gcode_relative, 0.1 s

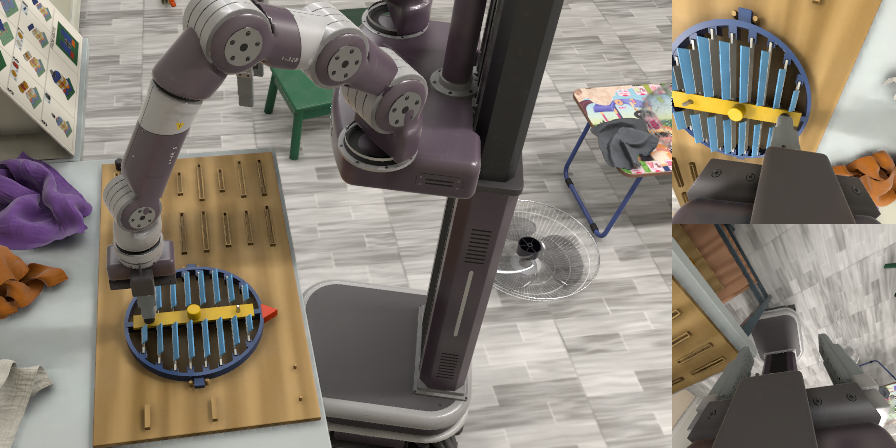R 331 -113 89, 0 0 -100, 0 -100 0, 94. L 381 452 63, 1 1 -100, 95 30 1, 0. Base. Camera 45 1221 1072, 5 -70 -71, -99 -12 5

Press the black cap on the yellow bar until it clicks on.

T1 G91 G1 X-0.2 Y-0.3 Z0.0
T2 G91 G1 X-0.4 Y0.0 Z-2.8 A0.0 B0.0 C0.0 S0.2
